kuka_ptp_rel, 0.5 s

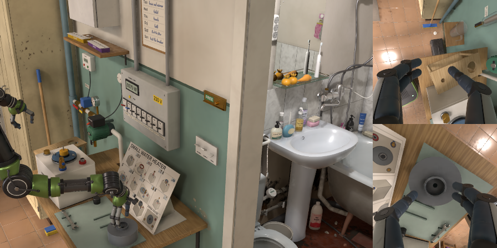R joints 31 6 79 35 -63 118, 506 -407 105, 0 0 -100, -93 -37 0, 68, tips 0 -43 146, 12 42 147, -12 42 147. L joints 34 3 110 38 -73 118, 536 442 297, 31 15 -94, 88 -43 22, 52, tips 0 35 146, 12 -34 147, -12 -34 146. Torso joints 841. Base. Camera -408 -1610 1207, 68 62 -40, 67 -74 1

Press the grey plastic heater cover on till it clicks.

R: PTP_REL {A1 -0.04, A2 0.55, A3 -3.71, A4 0.98, A5 2.83, A6 -2.31}
R: GRIP(68.3)
L: GRIP(52.4)
